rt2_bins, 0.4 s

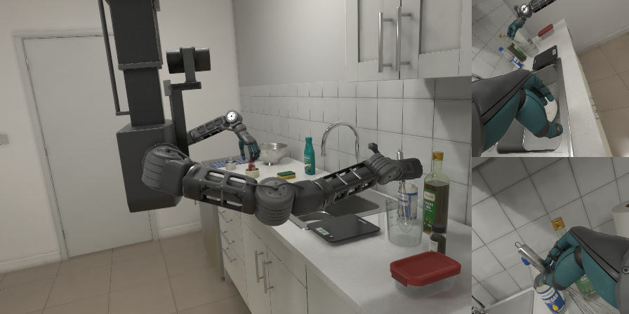R 834 -206 231, 37 81 -45, 93 -34 16, 15, tips 15 29 124, 21 60 124, 4 57 125, -12 54 122. L 414 369 208, 0 0 -100, -44 90 0, 47, tips 15 -16 125, 21 -78 126, 3 -78 126, -12 -78 122. Base. Camera 97 -1191 569, 16 96 -21, 98 -18 -9

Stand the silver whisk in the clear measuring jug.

0 127 124 101 128 128 128 255 128 128 128 128 128 128 128 128 128 128 128 128 128 128 128 128 128 128 130 128 128 128 128 128 128 128 128 128 128 128 128 128 128 128
